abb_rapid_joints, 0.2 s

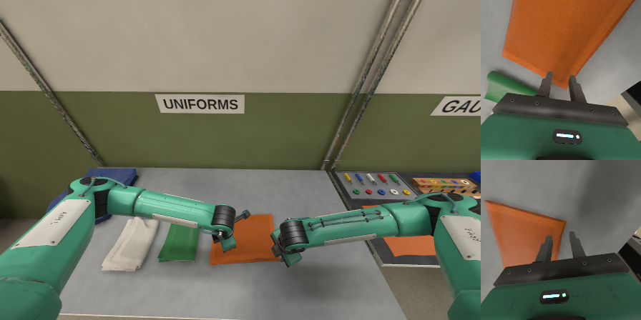R joints 68 43 -110 127 48 -73 -20, 384 -153 880, 12 2 -99, -90 -41 -12, 35. L joints 70 27 -105 117 -122 80 30, 420 59 894, 9 3 -100, -92 -39 -10, 34. Torso joints 760. Base. Head 0 40. Camera 141 -1 1561, 76 0 -64, 0 -100 0
T_ROB_R: MoveAbsJ [68.3,43.1,-109.8,127.3,47.7,-73.2,-20.3], vmax, fine, tool0;
T_ROB_R: g_MoveTo 34.7;
T_ROB_L: MoveAbsJ [70.4,26.6,-105.4,116.6,-122.4,79.9,29.7], vmax, fine, tool0;
T_ROB_L: g_MoveTo 33.9;
Set_torso [760.1];
Set_base [0.0,0.0,0.0];
Set_head [0.0,39.9];

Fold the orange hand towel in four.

T_ROB_R: MoveAbsJ [70.8,42.8,-111.9,126.5,49.9,-70.9,-28.5], vmax, fine, tool0;
T_ROB_L: MoveAbsJ [69.8,23.0,-102.1,110.6,-118.8,81.5,34.8], vmax, fine, tool0;
Set_base [0.0,0.1,0.0];
